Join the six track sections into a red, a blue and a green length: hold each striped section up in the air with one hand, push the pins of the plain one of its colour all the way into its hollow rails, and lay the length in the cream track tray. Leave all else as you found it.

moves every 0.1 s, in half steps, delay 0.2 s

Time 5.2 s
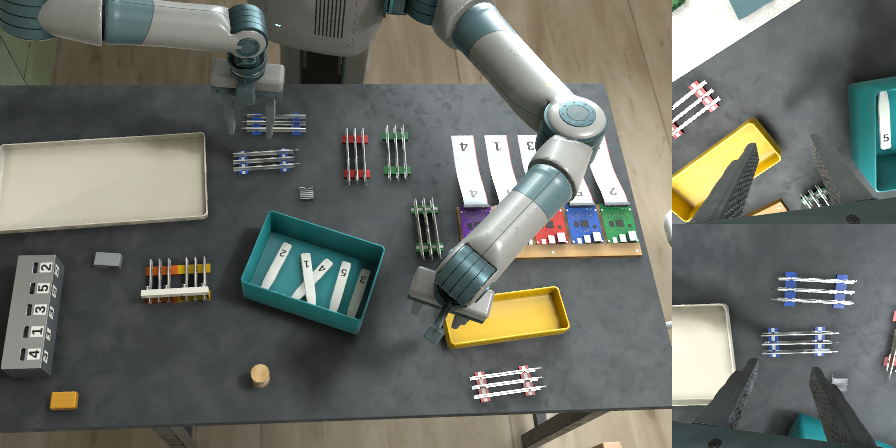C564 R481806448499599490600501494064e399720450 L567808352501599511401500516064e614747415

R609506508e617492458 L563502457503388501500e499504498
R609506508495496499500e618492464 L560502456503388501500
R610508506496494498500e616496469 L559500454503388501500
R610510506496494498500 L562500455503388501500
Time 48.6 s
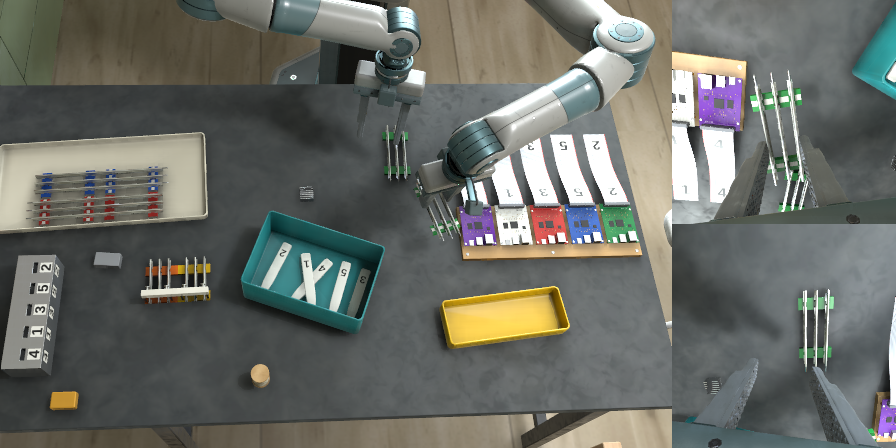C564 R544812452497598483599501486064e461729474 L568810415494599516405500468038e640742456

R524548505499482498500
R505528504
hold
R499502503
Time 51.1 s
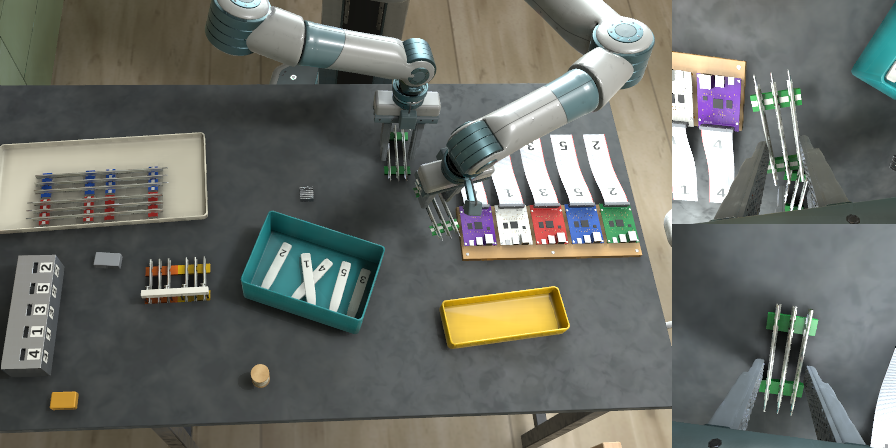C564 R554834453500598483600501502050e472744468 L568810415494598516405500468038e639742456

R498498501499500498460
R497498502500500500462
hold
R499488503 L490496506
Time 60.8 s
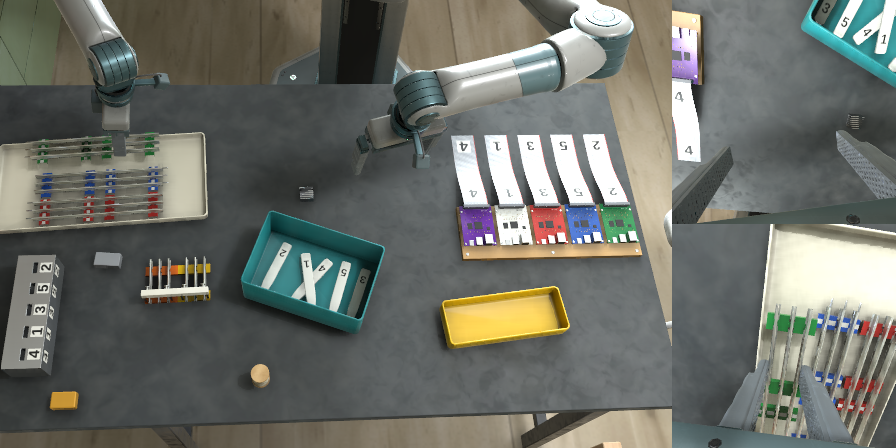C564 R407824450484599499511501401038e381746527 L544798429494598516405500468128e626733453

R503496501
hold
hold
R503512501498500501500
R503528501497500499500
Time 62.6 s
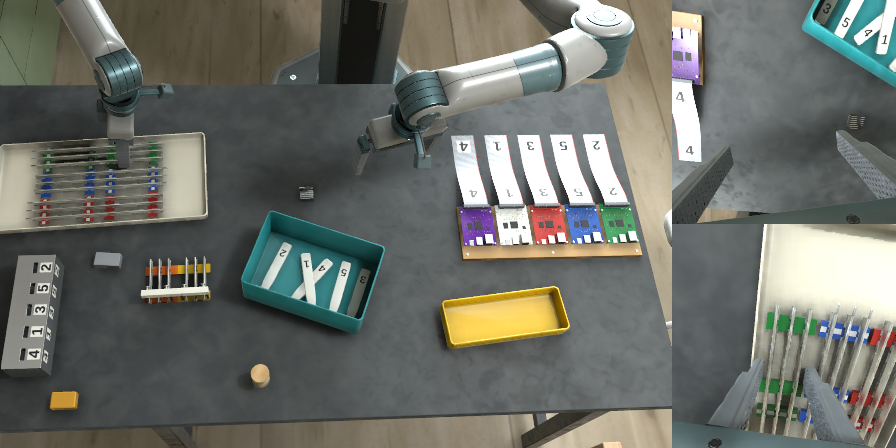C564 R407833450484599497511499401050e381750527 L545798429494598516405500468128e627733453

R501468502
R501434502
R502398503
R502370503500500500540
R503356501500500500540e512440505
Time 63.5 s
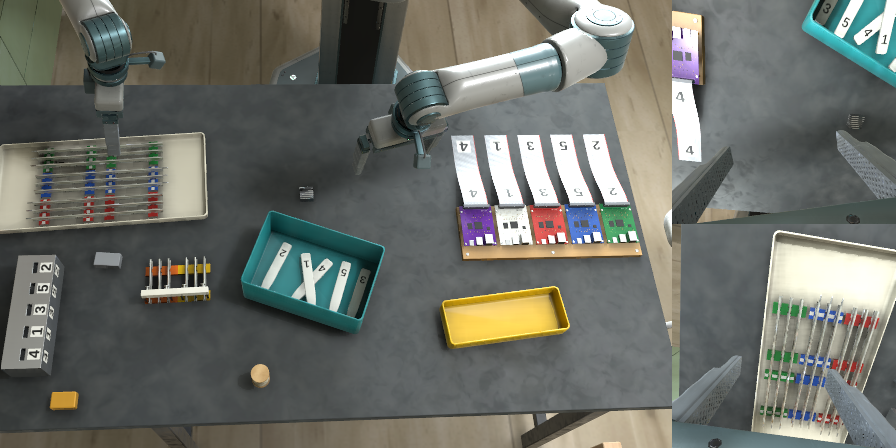C564 R408804450484599497511499401124e382737530 L545798429494599516405500468128e627733453

R502484503
hold
hold
R501496502
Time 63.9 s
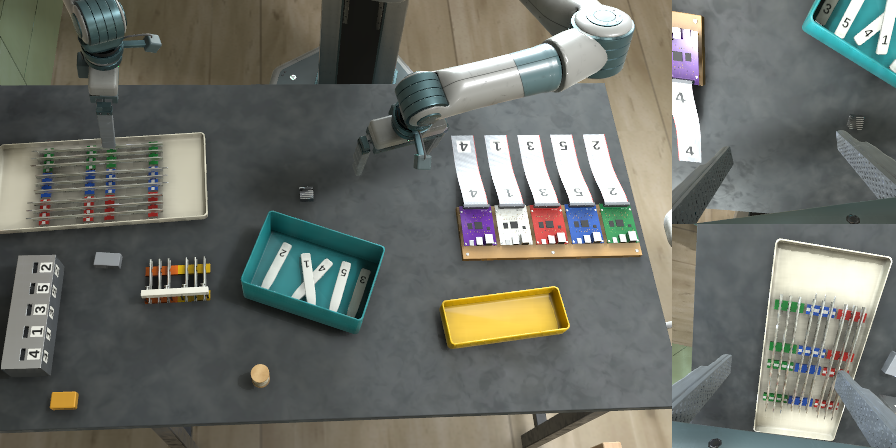C564 R407798450484599497511499401128e383735530 L545798429494598516405500468128e627733453

hold
hold
hold
hold
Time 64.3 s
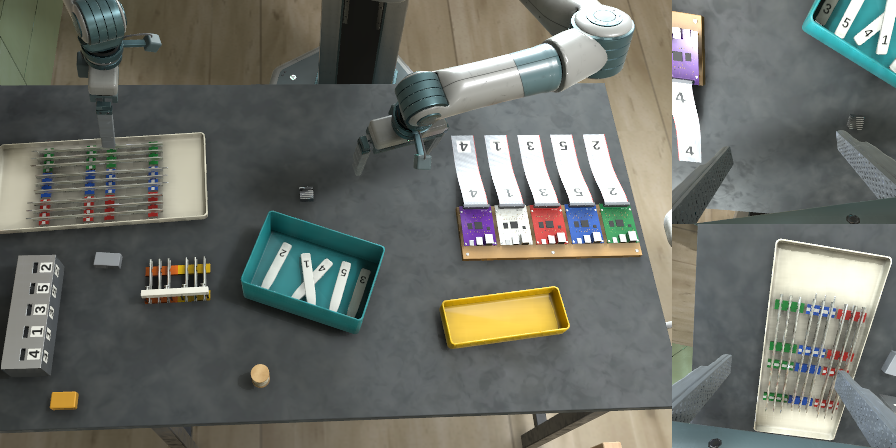C564 R407798450484599497511499401128e383735530 L545798429494598516405500468128e627733453

hold
hold
hold
hold
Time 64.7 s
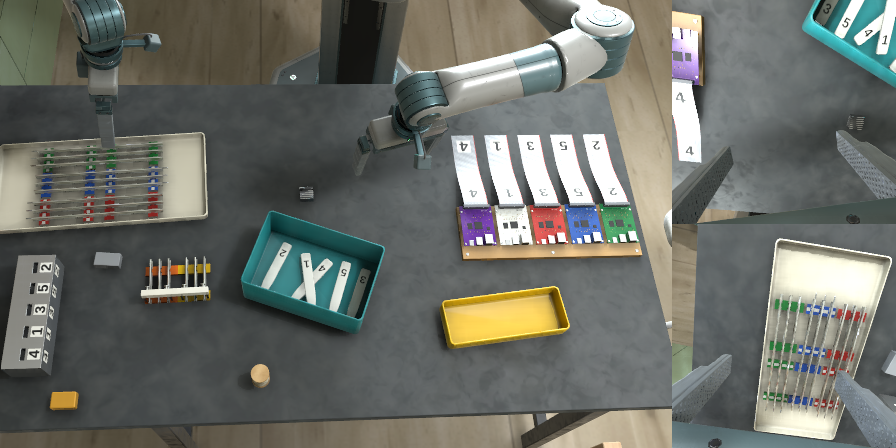C564 R407797450484599497511499401128e383735530 L545798429494598516405500468128e627733453

done
